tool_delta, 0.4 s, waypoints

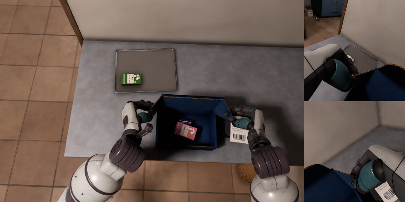R 303 853 274, -56 66 50, 74 14 65, 0, tips 21 47 152, 29 65 154, 5 67 154. L 4 851 291, 62 65 43, 66 -14 -74, 0, tips 22 -47 153, 31 -65 155, 6 -66 154. Base. Camera 1044, 1 94 35, 100 -1 0

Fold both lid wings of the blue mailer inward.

R499478510480510525500t503517494i500488495m501495498 L499523510521510476500t502482494i499512495m500507497 B500500500
